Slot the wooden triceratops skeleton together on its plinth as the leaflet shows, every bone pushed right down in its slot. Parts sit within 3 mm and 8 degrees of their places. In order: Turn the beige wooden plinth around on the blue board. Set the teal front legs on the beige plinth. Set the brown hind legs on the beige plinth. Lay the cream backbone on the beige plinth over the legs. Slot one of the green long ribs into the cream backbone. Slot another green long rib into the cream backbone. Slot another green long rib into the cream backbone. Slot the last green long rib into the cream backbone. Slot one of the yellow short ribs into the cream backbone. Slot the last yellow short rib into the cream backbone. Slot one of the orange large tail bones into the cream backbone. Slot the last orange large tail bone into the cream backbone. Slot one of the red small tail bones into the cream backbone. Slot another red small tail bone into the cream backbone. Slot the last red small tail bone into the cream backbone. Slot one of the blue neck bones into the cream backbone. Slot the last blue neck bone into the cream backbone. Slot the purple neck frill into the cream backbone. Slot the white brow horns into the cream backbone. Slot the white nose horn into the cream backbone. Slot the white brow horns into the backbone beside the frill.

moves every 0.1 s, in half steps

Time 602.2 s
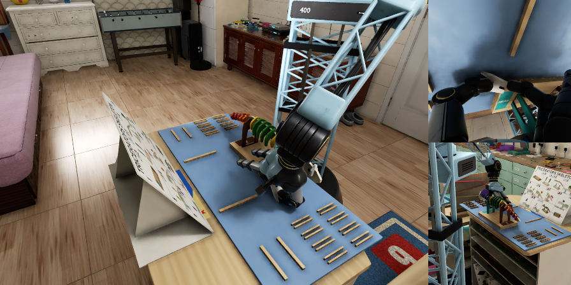C534 R541633389500591541440467573024t500476658i530625657m500523660r470624657e603484408

Rt500497500m500499500
Rt500500499i500498502m500496498r500498502
Rt500503498i500493506m500492496r500493506
R500498500t500505497i500493506m500489495
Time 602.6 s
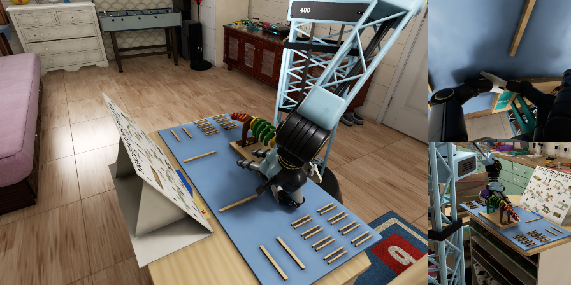C534 R541633389500591541440467573023t500475657i530623659m500521659r470622659e603484408

R495490497i500492506r500492506e503500499
R492482495t500506498i500492506m500491497r500492506
R489480491498500499500t500504499i500492506m500496499r500492506
R489484488494500498500t500503499i500492505m500499500r500492505
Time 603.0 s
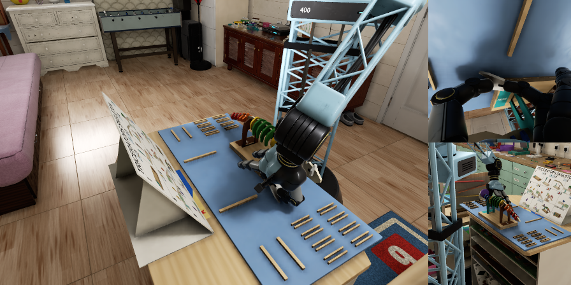C534 R540630388500591541440468573016t500477657i530613666m500516658r470612667e603482408

R489488476484498495500t500504499i500492505m500499501r500492505
R490492465476498494500i500492505r500494504
R485494450468498491500i500492505m500497500r500493504
R485498442466498490500t500504498i500493504m500495498
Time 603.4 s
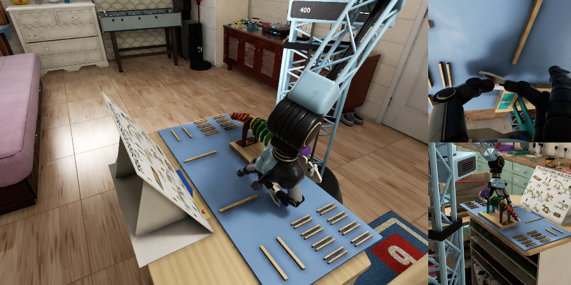C534 R538629381503596527437481576017t500478658i530603673m500518659r470604672e597476409

R486500448469498489500t500505497m500493497r500497502
R491504463475498491500i500497501m500492497r500497501
R497510479483500494500t500506497i500498501m500492497
R499518490491500496500t500507496i500497501m500491496
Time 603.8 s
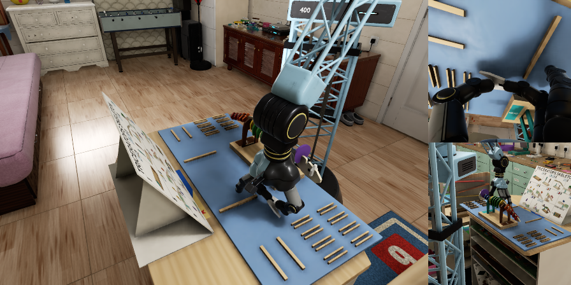C534 R536630373509599510436498577015t500478658i530598675m500516659r470599675e586471412

R501518498496500500500t500506497i500497501m500494498r500497501
Rt500504498i500497501m500498500r500496502
Ri500499500m500499501r500497501
Rt500504497m500498500
